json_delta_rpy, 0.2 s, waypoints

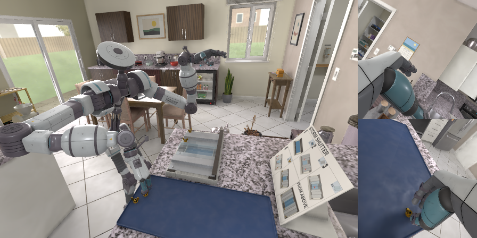R 623 -388 68, -10 5 -99, 89 -43 -11, 21, tips 21 37 153, 34 79 155, 9 79 154. L 654 373 564, 90 -35 -24, -42 -85 -33, 119, tips 21 14 152, 30 -130 154, 6 -130 154. Base. Camera 1141 -798 731, -52 74 -44, 83 56 -5

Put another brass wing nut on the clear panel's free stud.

{"right": {"position": {"x": 1.0, "y": -1.0, "z": -14.0}, "rotation": {"roll": 0.0, "pitch": 0.0, "yaw": -2.0}, "thumb": {"thumb_x": -0.1, "thumb_y": -0.3, "thumb_z": 0.7}, "index": {"index_x": 0.1, "index_y": 0.2, "index_z": 0.1}, "middle": {"middle_x": 0.0, "middle_y": 0.0, "middle_z": 0.6}}, "left": {"position": {"x": 0.3, "y": 0.0, "z": -0.2}}, "base": {"forward": 0.0, "left": -0.1, "turn_left": 0.0}}
